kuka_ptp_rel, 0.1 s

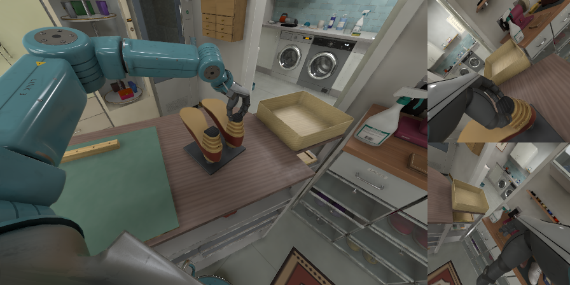R joints 144 74 -94 108 94 -95 34, 420 -379 403, 0 0 -100, 100 0 0, 96, tips 15 -12 123, 21 106 124, 4 106 125. L joints 113 41 -109 93 82 -48 33, 591 173 188, 2 -1 -100, -91 41 -2, 36, tips 16 -20 124, 24 -72 125, 7 -72 125. Torso joints 332. Base. Head 27 45. Camera 133 37 511, 64 32 -70, 45 -89 0

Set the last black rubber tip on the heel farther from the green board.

L: PTP_REL {A1 -0.14, A2 -0.10, A3 -0.03, A4 -0.03, A5 -0.16, A6 0.09, A7 0.15}
L: GRIP(21.2)
